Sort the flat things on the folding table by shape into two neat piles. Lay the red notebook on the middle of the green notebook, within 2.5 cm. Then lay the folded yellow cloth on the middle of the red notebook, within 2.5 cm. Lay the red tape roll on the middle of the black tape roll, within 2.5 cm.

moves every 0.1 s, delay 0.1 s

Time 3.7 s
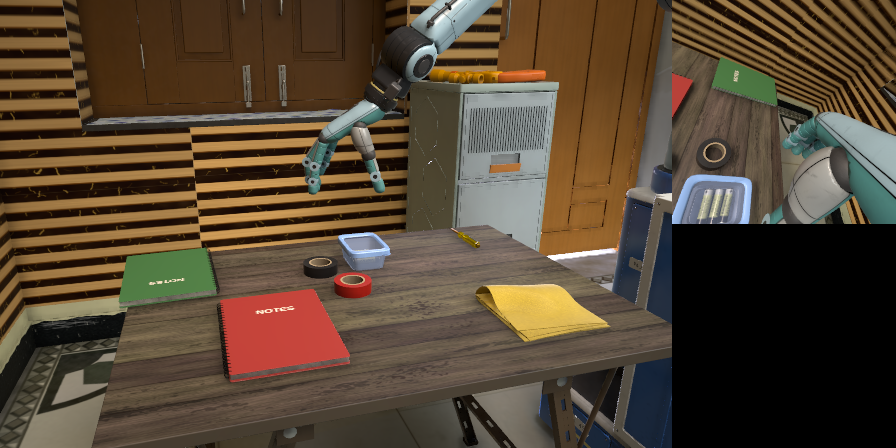C518 R503559488505600501402505517108t518492648i525618649m505618649r485620644l467616626e621437506

R435514474499483500500
R436515474499482500500
R436517474499482501500
R438522474499483501500
R441526475499483501500
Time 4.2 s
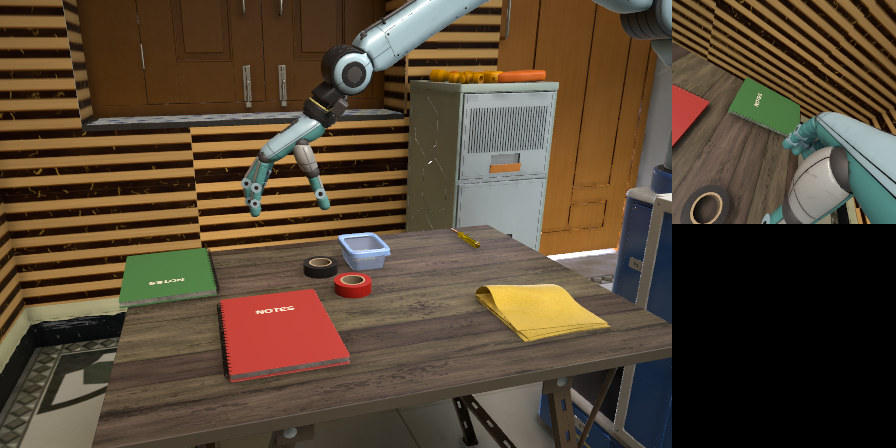C518 R477565478506600502401506492108t518492648i525618649m505618649r485620644l467616626e601456503

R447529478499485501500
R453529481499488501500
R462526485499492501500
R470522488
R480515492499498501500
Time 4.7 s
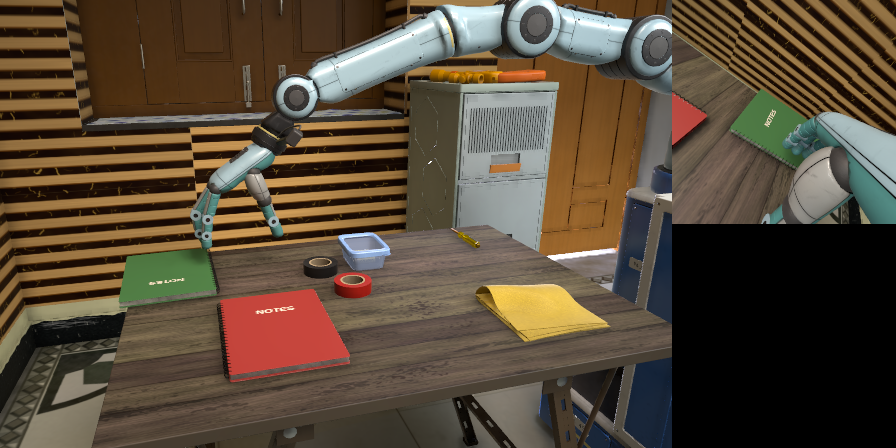C518 R457577469506600502403507475108t518492648i525618649m505618649r485620644l467616626e586488501

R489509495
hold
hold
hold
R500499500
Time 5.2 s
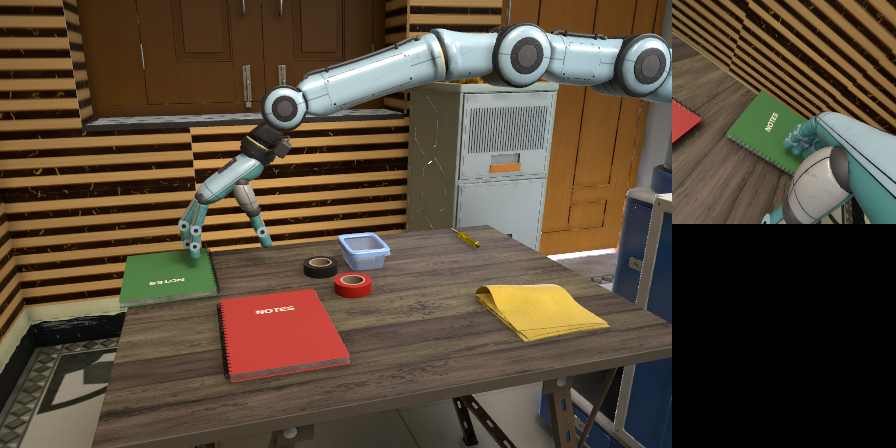C518 R453580468505600502404506474108t518492648i525618649m505618649r485620644l467616626e583500500

hold
hold
R505499495500500499500
R511499490501500497500
R516499485501500495500
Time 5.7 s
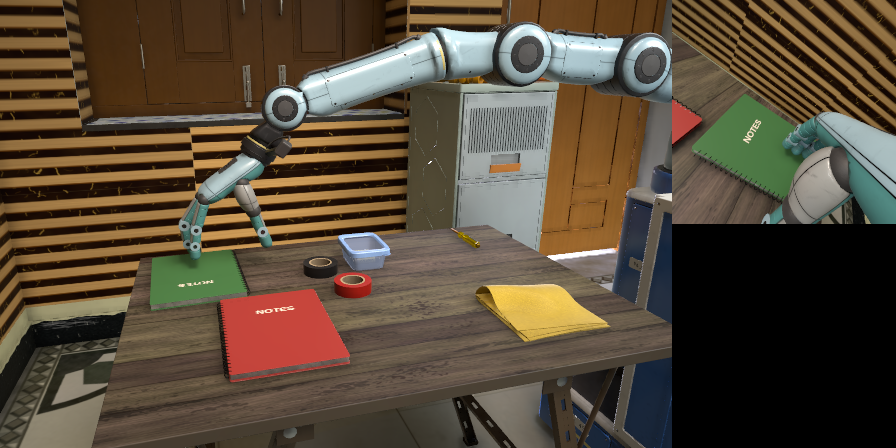C518 R454580467506600502404506474108t518492648i525618649m505618649r485620644l467617626e583500500

R517500484501500494500
R515505486501500495500
R511508490501500496500
R507511493
R504511496
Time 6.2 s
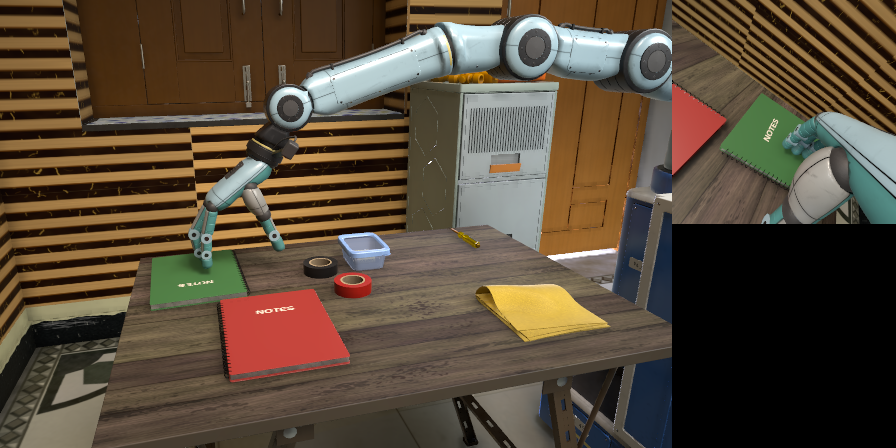C518 R460581462512599503404513474108t518492648i525618649m505618649r485620644l467617626e584497497

hold
hold
R500503500
Rm500501501
hold
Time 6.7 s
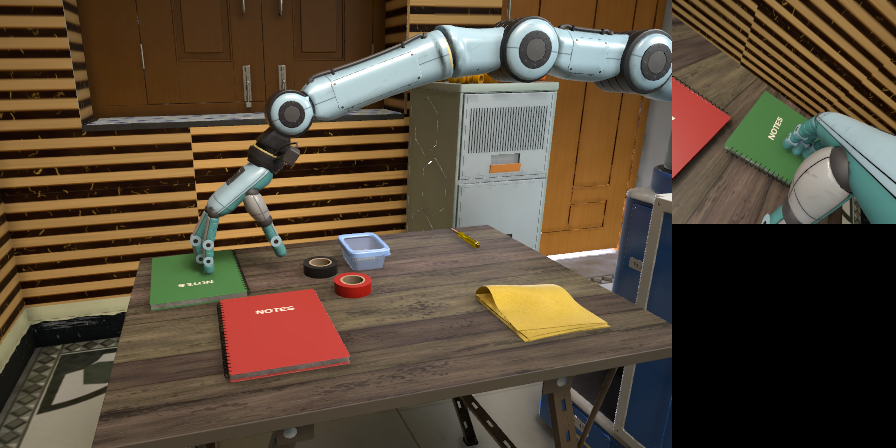C518 R460583461512599503404513474108t518492648i525618649m505618649r485620644l467617626e584498496

hold
R502504500
R502505501m500503500
R505505501
R509505502
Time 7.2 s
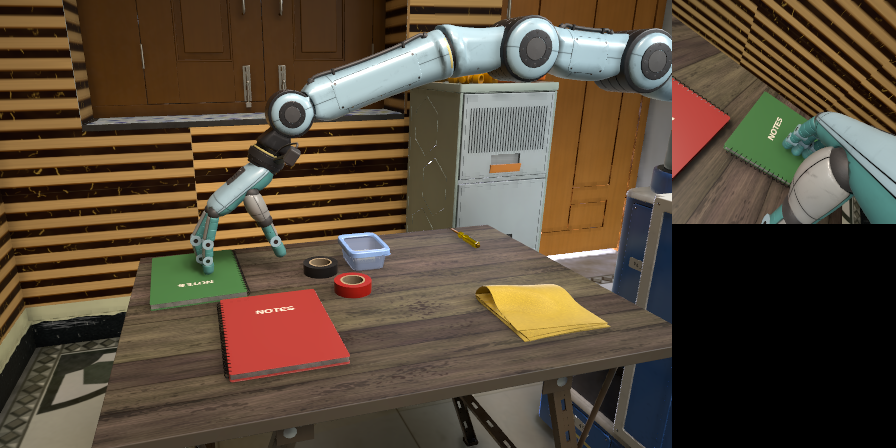C518 R460583461512599503404512474108t518492648i525618649m505617649r485620644l467617625e584498496

R514505504m500503500
R518505505
R520504505
R520504505m501495502
R518504505m501494502
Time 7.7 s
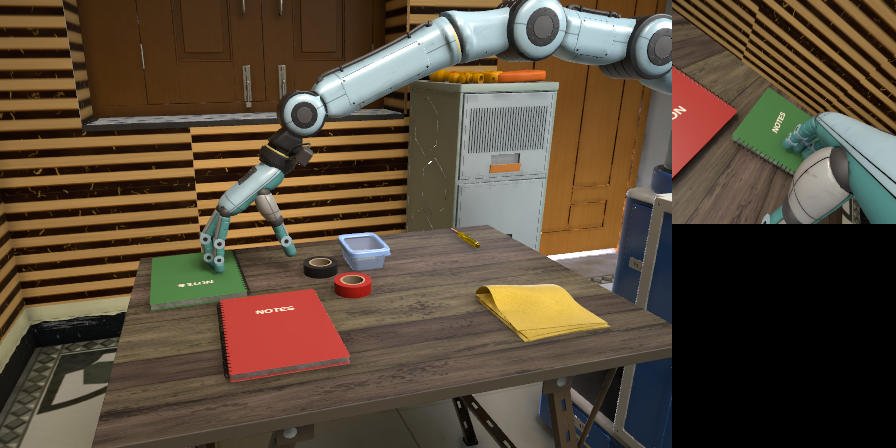C518 R465583462511599503404512474111t518493648i525618649m505624648r485620644l467617625e587489497

R514504504m501493502
R510505503m500492501
Rm500492501
hold
Rm499493501
